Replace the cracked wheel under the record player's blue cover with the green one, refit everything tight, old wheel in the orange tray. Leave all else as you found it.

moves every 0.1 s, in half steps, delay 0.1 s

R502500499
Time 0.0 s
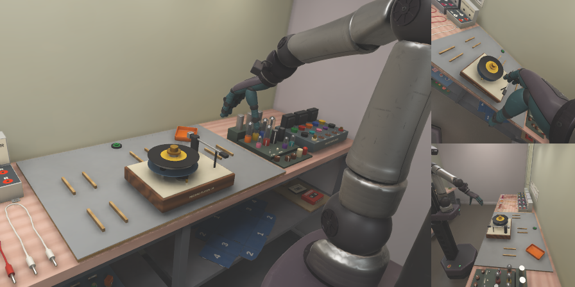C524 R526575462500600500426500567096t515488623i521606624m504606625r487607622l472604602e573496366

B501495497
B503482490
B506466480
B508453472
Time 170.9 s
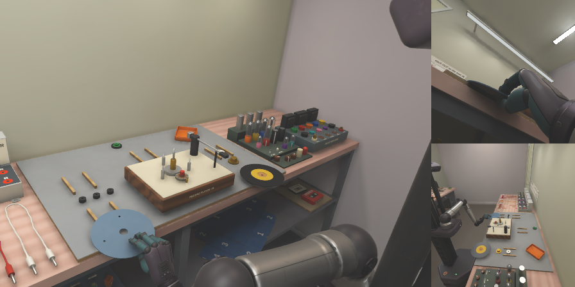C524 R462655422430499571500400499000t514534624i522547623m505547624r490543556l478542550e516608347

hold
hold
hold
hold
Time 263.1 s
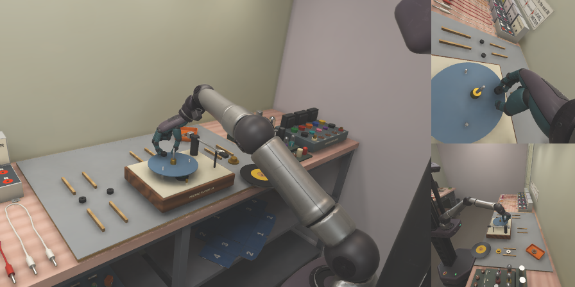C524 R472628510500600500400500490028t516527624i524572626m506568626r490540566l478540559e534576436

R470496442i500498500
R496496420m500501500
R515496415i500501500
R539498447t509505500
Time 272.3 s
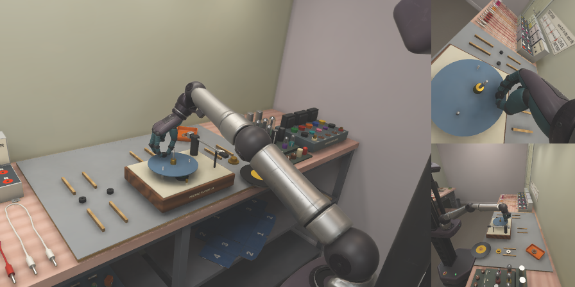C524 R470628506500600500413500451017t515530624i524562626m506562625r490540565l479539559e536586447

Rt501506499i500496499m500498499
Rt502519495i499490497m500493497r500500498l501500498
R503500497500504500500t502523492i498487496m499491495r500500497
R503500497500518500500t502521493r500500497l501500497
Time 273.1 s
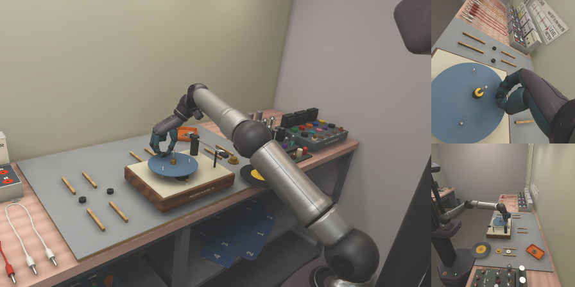C524 R470628505500600499404500471013t513532624i524559625m506559625r490540561l479539555e534580440

R503500500501560502500t507526490i497488496m500489495l500500498
R503500500500560500500t509529489i497487495m500487494r500501497l500501498e482466434
R503500500500556500500t510530488i497487495m499486493l500501498
R503500500500540500500t512529488
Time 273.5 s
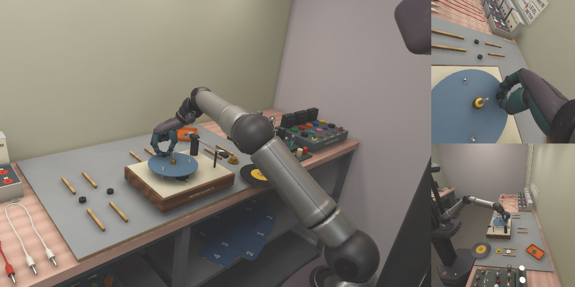C524 R470628505499600500400499505011t509533623i524558625m507560625r490540558l479540553e532571428

Rt513529488r500501499l500501499
hold
Rt515529487i497487494r500501499l500501499
hold
R503498500
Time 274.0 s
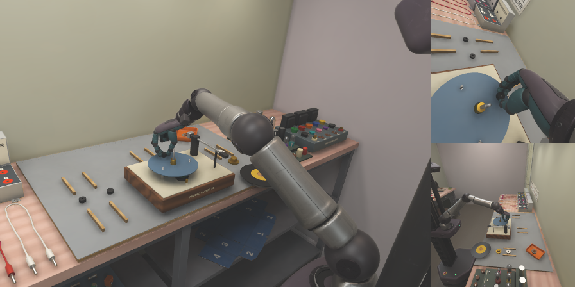C524 R470628505499600500402499518010t509533623i525558625m505560625r490542556l478541551e530569422

Rt516528488i496486494r499502499
hold
hold
hold
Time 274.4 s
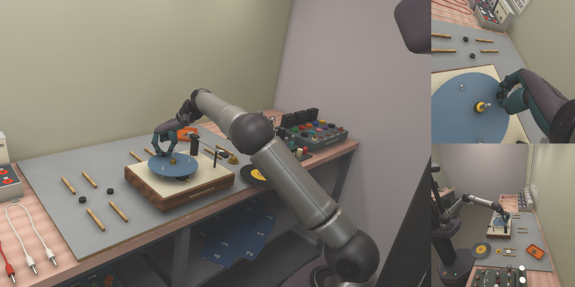C524 R470628505499600500402499518011t510533623i525559625m505560625r490543556l478541551e530569422

Rt516529487i496484493
hold
hold
Rt515528488i496484494m500487494
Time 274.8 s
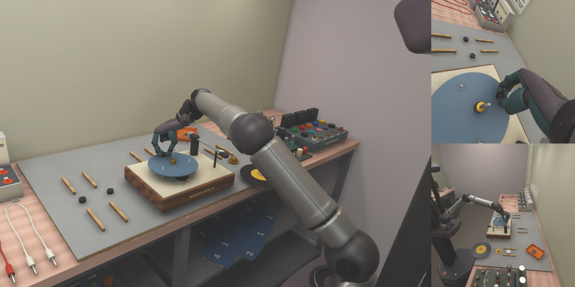C524 R470628505499600500402499518011t511533623i525559625m505559625r490543556l478541551e530569422

R502498499500504500500t508514496i498492497m500494497
R500498500500506500500t500499500i500501500m500501500
Rt500498500i500502500m500502500
Rt501496500i500505500m500504500
R503498500500502500500t503491500i500510500m500510500r500498502l500499501
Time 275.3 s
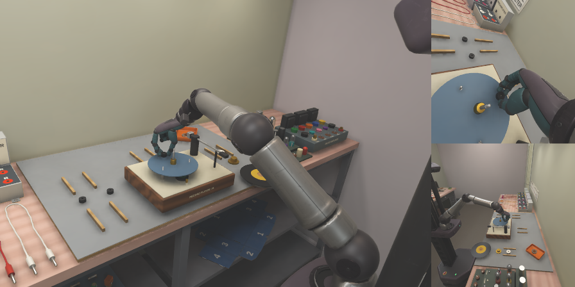C524 R470628505499600500402500520015t509531624i525560625m505561625r490543556l478541551e530569422

Rt505490500i499510500m501509500r500499504l500499503
Rt504494500i499506500r500498507l501497504
R502494499t502499501l501499505
R500470497t501501501r500500504
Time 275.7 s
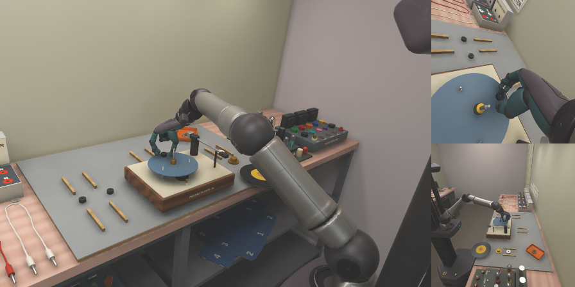C524 R470628505500600500402500521034t514521624i524570625m506570625r490541560l478540554e530569422

R491444492500502500500m500500501r500500502l500500502
R460438468500508500500r500500502l500500502
R423454442500514500500e478502455
R390478418500520500500r500500502l501500502e459516438
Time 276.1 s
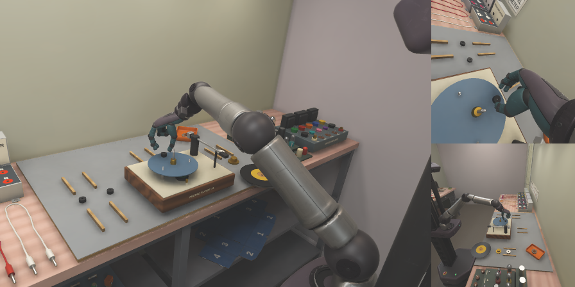C524 R468621504500600500402500522033t514522625i524571625m506571626r490541564l478539558e531567421

R373496408502522499500r500499501e451528434
R371518405500522500500e450538437
R379538408501520502500e450544443
R403570425501514502500e455548452
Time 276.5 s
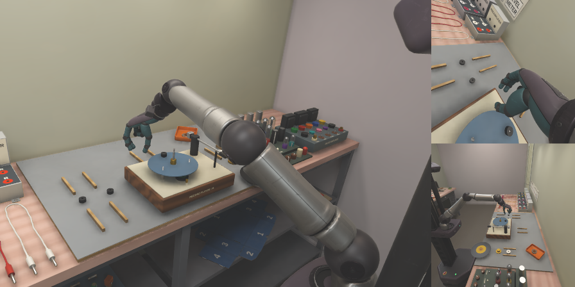C524 R447619489500600500406500534033t515522625i524571625m506571626r490540566l479539559e523571410

R430594444e461548462
R455604462500504500500e468544474
R473594473e476538484
R487560485
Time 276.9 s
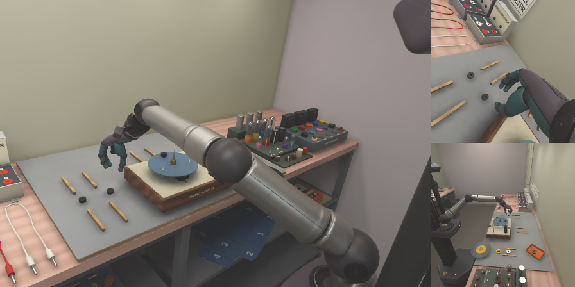C524 R433633478500600500408500540033t515522625i524571625m506571626r490540566l479539559e516579403

R496528493
hold
hold
hold
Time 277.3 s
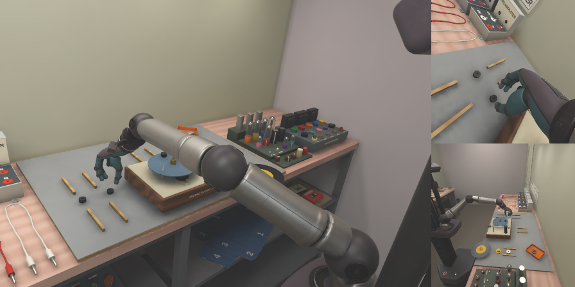C524 R431641476500600500408500540033t515522625i524571625m506571626r490540566l479539559e515582401

R502516499t500499500i499501501m500501500
R503532497
R503544497i500501500
R503540497
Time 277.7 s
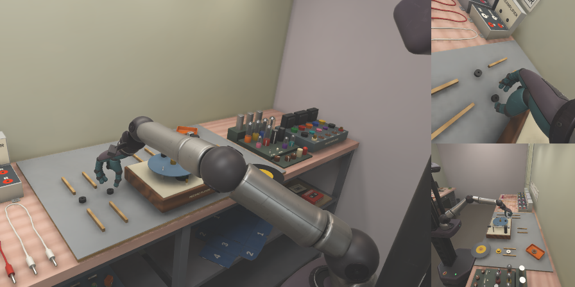C524 R430645476500600500408500540035t514522625i523572626m506572626r490540566l479539559e514582401

R502534499
R502528499500502500500t501507500i500494500m500493500
R503520500t501513500i500488500m500487500
R503510500500500500500t500513500i500488500m500488500
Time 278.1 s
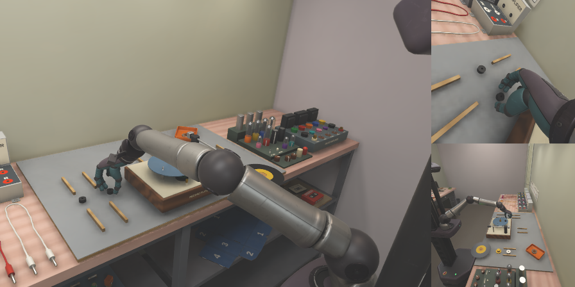C524 R430651476500600500409500541028t515525625i524568625m506568626r490540566l479539559e514584401

R503504500501498502500t500504499i499498500m500498499
R503500500t500507497i499499499m500497497r500500498l500500498
Rt501512495i499498498m500494496r500500497
Rt501512496i499496498m500493497r500500497l501500497
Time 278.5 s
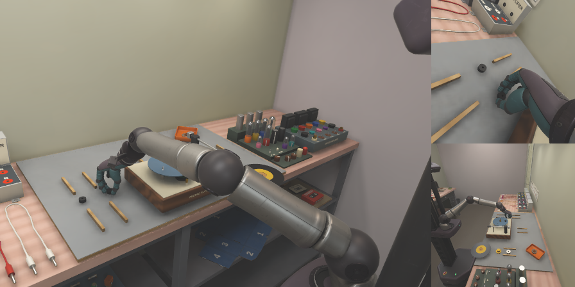C524 R430652476500600500408500540015t516532624i523561625m506563625r490540565l479539558e513584401

Rt500511497i500496499m500492497r500500497
Rr500500497l501501497
Rt499506499i500498500m500494498r500500497
R503496500r500500497l500500498
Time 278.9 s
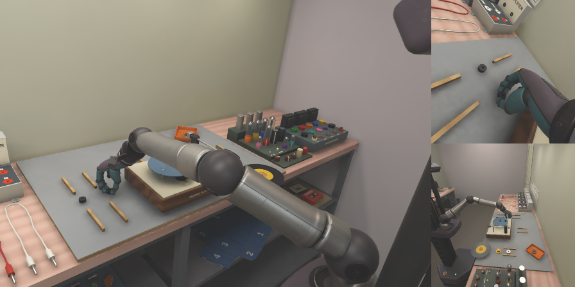C524 R430652476500600500408500540014t516533624i524560625m506563625r490540561l479540555e513584401

R504486499r500501497l500500498
R504472499t499507498l500501498
R507454502t499509497i500498499m500493498r500501498e503492500
R509438505e505486503
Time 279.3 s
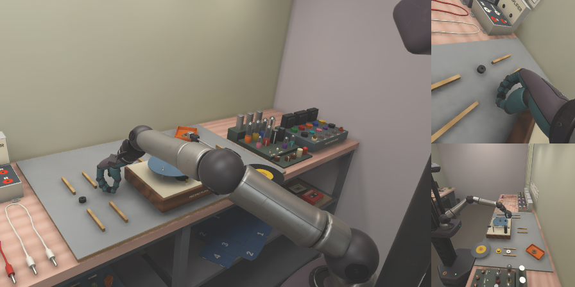C524 R430650476500600501408499540014t516532624i523560625m506563625r490541558l479540552e514583401

R516410513t499508498r500501499l500501499e512476508
R527382519500498500500e521464516
R549364524500488500500e536448525
R570368522500474500500r499501499e547438531
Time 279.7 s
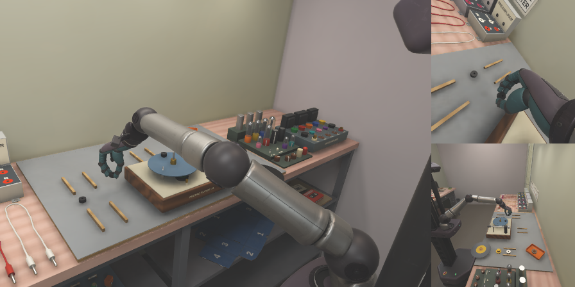C524 R433634478500600500408499539014t516532624i524560624m507563626r490542557l478541551e516579402

R598400517500454500500e558430535
R617440512500436500500e562434540
R627474506499426498500t499509497r500501499e560444547
R629492504499422498500t500511497i499497500m499492497e554458549
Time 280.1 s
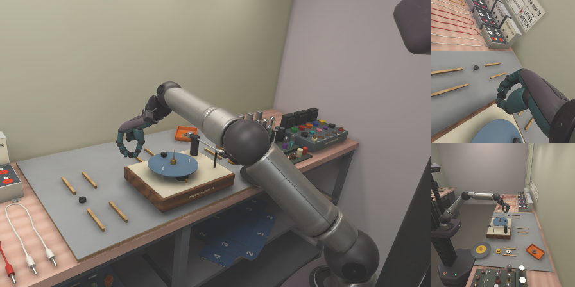C524 R449618481500600501401500513014t516532624i524560624m507563626r489542556l478542551e525568407

R619500502498426501500t500512496i499496499e544472549
R606508502498432501500t500513496m500491496
R575524500498452501500
R544538500499472498500m500490496
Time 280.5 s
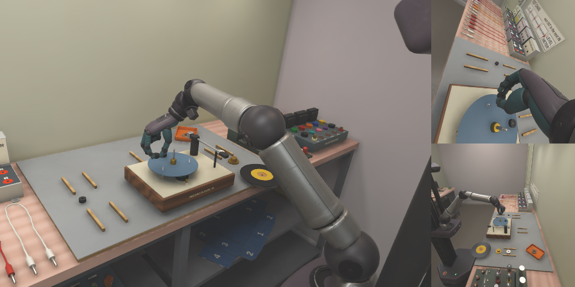C524 R469618482499600501404499471013t516533624i523560625m506563626r490543556l478541551e534561414

R520534499t499510497i500497499m499492497
Rt499508498i500498500
hold
hold
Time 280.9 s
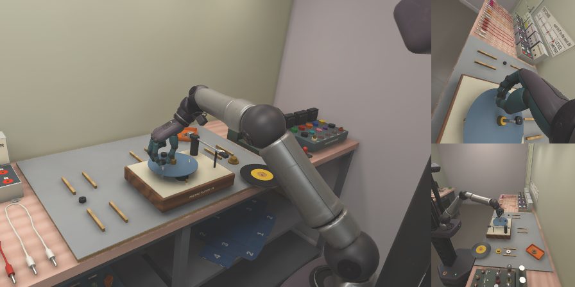C524 R472623482500600500407500463014t516532624i524560625m506562626r490543556l478541551e535561417

Rm500493497
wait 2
R503502497
R503506495
R505508493
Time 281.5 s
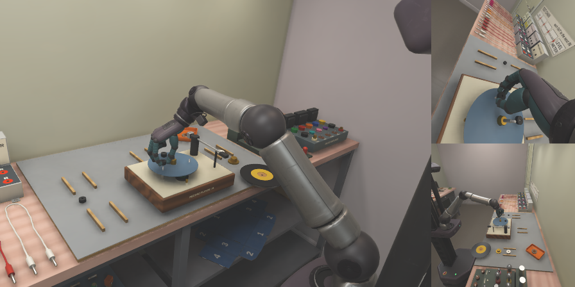C524 R472624482500600500407500463014t516532624i524559625m506562625r490543556l478541551e535561417

R505508496
R504508499
R503508500
R503512500
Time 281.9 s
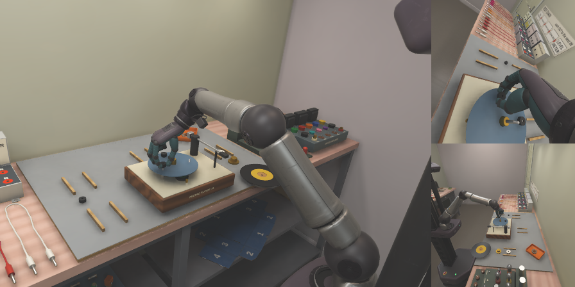C524 R473625481500600500407500463014t516532624i524559625m506562625r490543556l478541551e535561416

R503514500
hold
hold
Rt499510497i499498499m500494498
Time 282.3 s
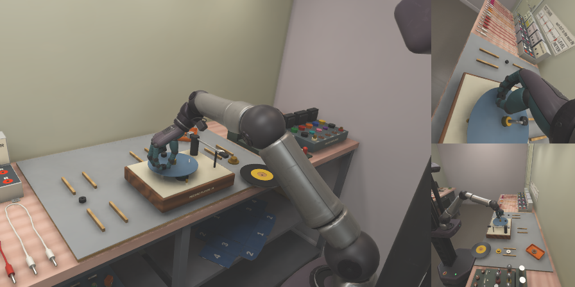C524 R473627481500600500407500464014t516532624i524559625m506562625r490543556l478541551e534562416

Rt499512497i499497499m500493498
Rt499513496
R503502500500502500500t499514496i499496499m500492497
R501502502500516500500
R500500503500534500500e497490469
R498500504500548500500
R498500504500550500500t499510497i500497499m500494498
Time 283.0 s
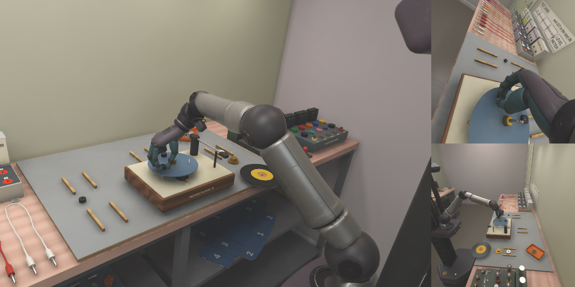C524 R473627481500600500404500471013t516532624i523559625m506562625r490543556l478541551e534561414

R498500504501540502500t500504499i500499499m500498499
R501500504501526502500t500499500i500501500m500501500
Rt500498500i500504500m500504500
R502500499t499496499i500506500m500506500
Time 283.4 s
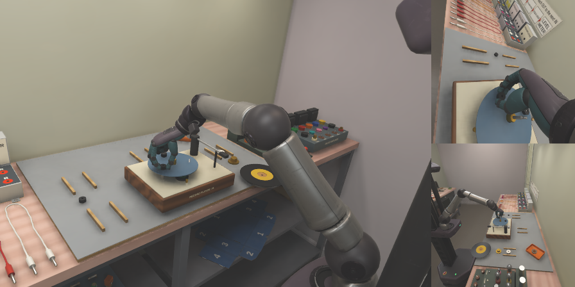C524 R472627481500600500400500494016t517530625i523559625m507562625r490543556l478541551e535558408

R503498479500498500500
R508498460500494500500t499498500
R526498468i500502500r500499502l500499502
R538498499r500497503l500499504e510490497
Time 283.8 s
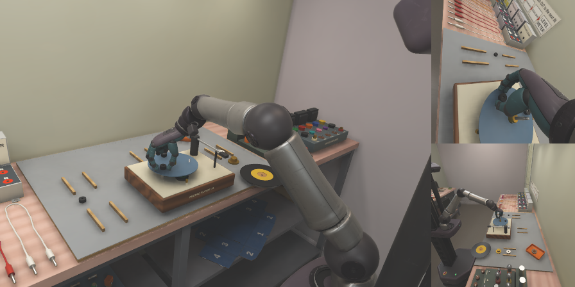C524 R472628479500600500400500495025t516526624i523565625m507568625r490543556l478541551e536557406

R534498553i500502501r500498506l500499503e494516536
R513498588r500499504l501499505e478540568
R476500577m498493499
R451502538m498491498r500500502
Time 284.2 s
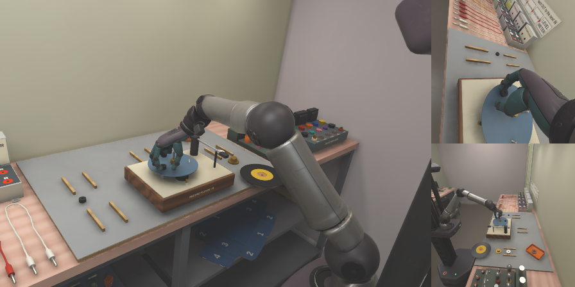C524 R475627482499600500400499493032t516526624i525571626m507574627r490540561l478540555e536558409

R451500481i499493499m500498500r500500502
R468498443i500499500r500500502l500500501
R494496421r500500502l500500501
R512498414t502502500m500501500r500500502e519462432
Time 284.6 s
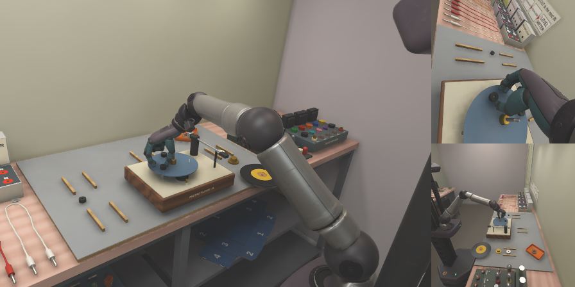C524 R469628485500600500400500494027t513525625i524566626m506567625r490540564l478540558e533561411

R536498446t509506500e522468455
R558498501t507509499e519484495
R557500572t501502500e501512548
R528500602l501500501e483538577
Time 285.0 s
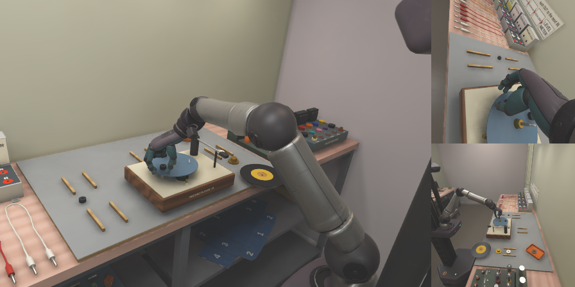C524 R473628475500600500400500494025t516527624i524567626m506567625r490540565l478540559e536555403

R480500582t499499500
R450502539m499492498
R449500480i498494499m500498500
R468498443i500499499
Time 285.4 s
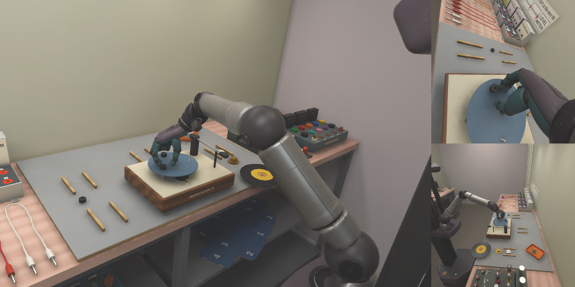C524 R472628489500600500400500494026t515527624i524568626m506568625r490540566l479540560e533562414

R495496419
R512496414e519462432
R536496446t508504500e522468455
R558498504t507508499e517484496
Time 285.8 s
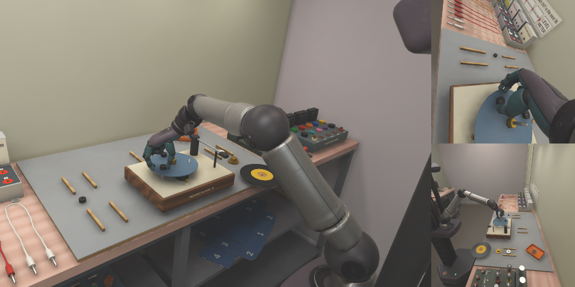C524 R470628478500600500400500494032t510520625i524567625m506567626r490540566l479540560e534558406

R557500572t501502500
R528500602
R480502579m499496498
R451502538m499492497
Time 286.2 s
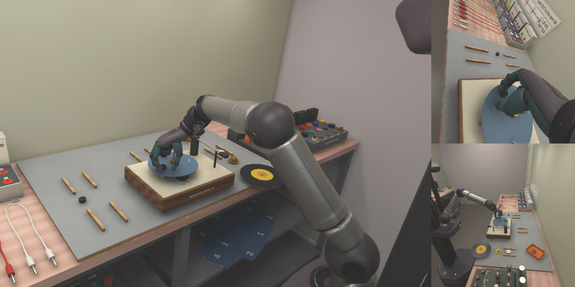C524 R475627482499600500400499493031t516527624i525571626m507574627r490540566l479540560e536558409

R449500480i498493499m500498499
R467496444i499498500m500500501e492492460
R494496421m500501501e507472437
R512498414i500501500e518464431
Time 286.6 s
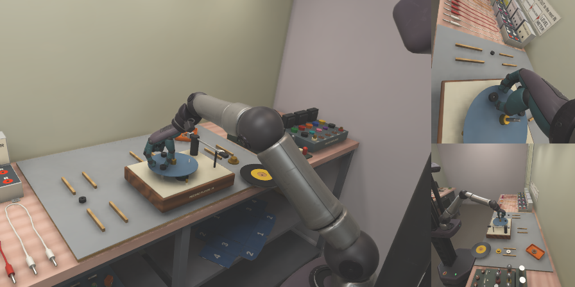C524 R469628485500600500400500494026t513526625i523567625m506567625r490540566l479540560e533561411

R538498445t509504500e525466455
R558498501t509509499e523482496
R555498572t502502500e503512550
R525500602t499500500e484538578
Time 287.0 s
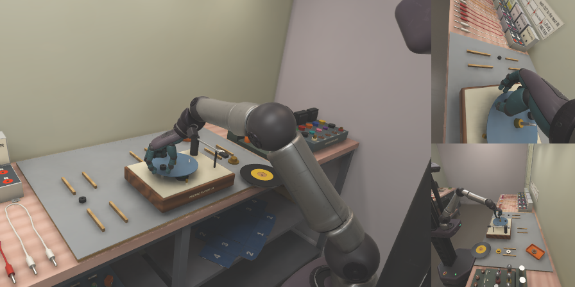C524 R473628475500600500400500494026t516526624i523567625m506567626r490540566l479540560e536556403

R479500580e471546566
R451502538m499493498e470540536
R449500480i499494500m500498499
R468498443i500498500
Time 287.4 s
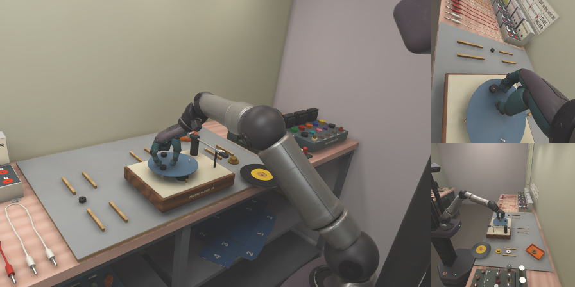C524 R472628489500600500400500494027t515526624i524569625m506568626r490540566l479540560e533562413

R495496419
R512496414i500501500m500501500
R538498445t510504500i500501500e525466455
R558498501t509509499e519482495
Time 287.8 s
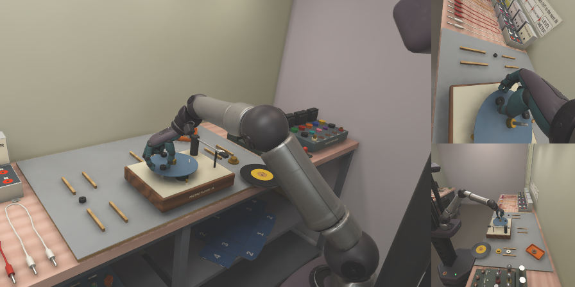C524 R469628478500600500400500494033t509519625i524567625m506567625r490540566l479540560e534558406

R557500572t502503500e500514547
R526500603t499500500e483538577
R479500580m499496499
R451500538m499492498
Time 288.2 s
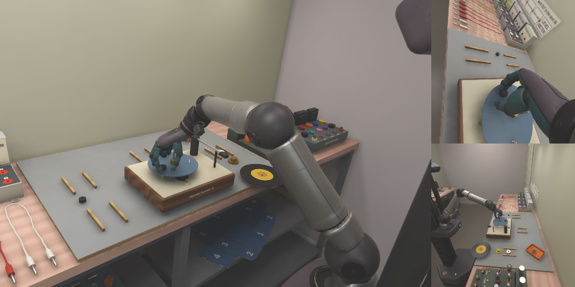C524 R475627482499600500400499493031t516527624i525571626m507574627r490540566l479540560e535558408

R449500480i499494499m500498500
R468498443i500498500
R493498420
R512496414i500501500e520464431
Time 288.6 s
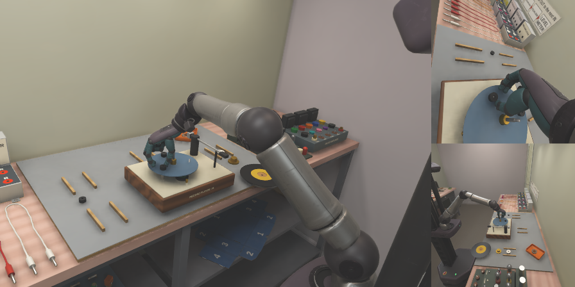C524 R468628485500600500400500494026t513525624i524567625m506567625r490540566l479540560e532561411

R538498445t508508499i500499499m500498499l500500499e522468455
R558498501t507516497i499496499m500495498r500500498l500500498e519482495
R557500572t503515497i499494499m499493498r500500497l500500497e501510548
R526500603t500499501i500500501m500501501r500500501l500499501e484538578
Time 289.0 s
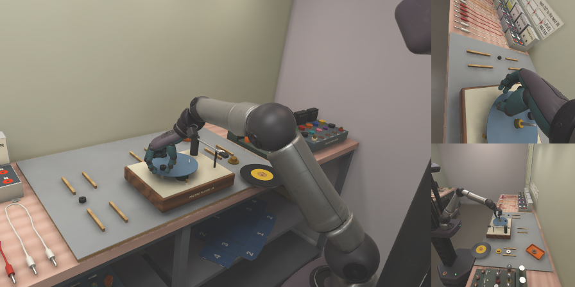C524 R473628475500600500400500494020t515530623i523565624m507565624r490540565l479540559e536556403

R482500585t500496501m499496499r500500502l500500501e471548568
R455502543t500501500i499496499m499489497r500501499l500500499e471542537
R452500483t500497501i499494499m500499500r500500501l500500501e481516493
R467498442
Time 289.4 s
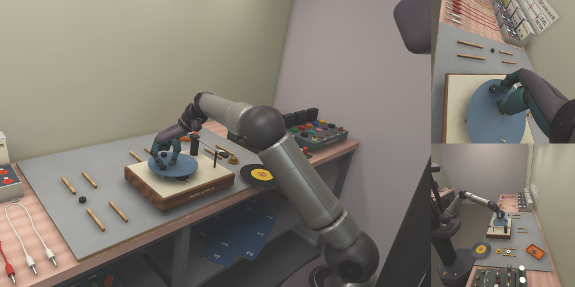C524 R473628489500600500400500494018t515532623i524566625m506564624r490540565l478539558e533562413

R493496420
R509498417t503496500i500503500m500503500
R518498459t512498501
R522498513t515506500
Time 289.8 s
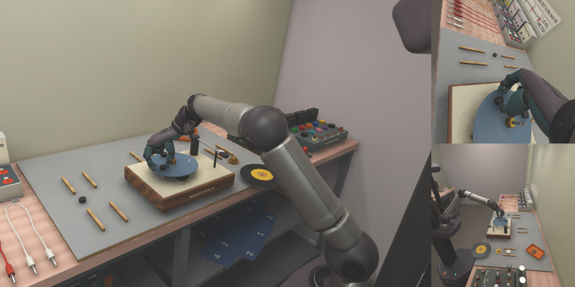C524 R470628479500600500400500494030t504520624i524566625m507566625r490540566l478539560e534558406

R523500549t504503500
R515500537t499502500
hold
Rt498500500
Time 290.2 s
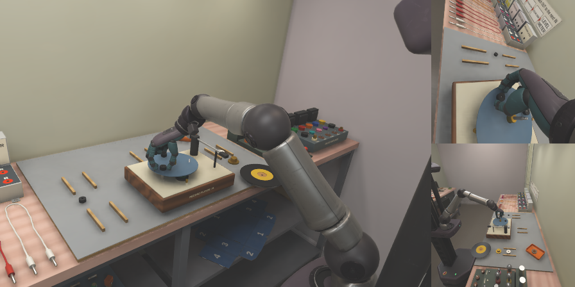C524 R472628482500600500400500494026t517526624i524568625m506567625r490540566l478539560e535558408

R503498500
R503500497e493504495
R505500478
R508498460
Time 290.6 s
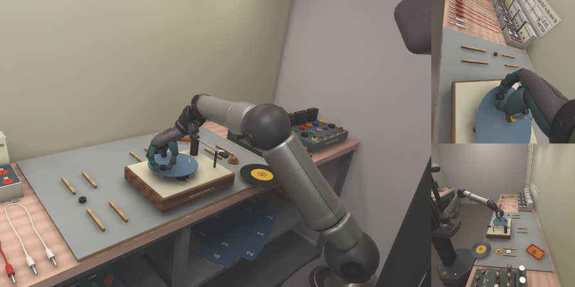C524 R472628482500600500400500494026t515526624i524568625m506568625r490540566l478539560e534558408

R523496468
R538498499
R534498553
R513500588
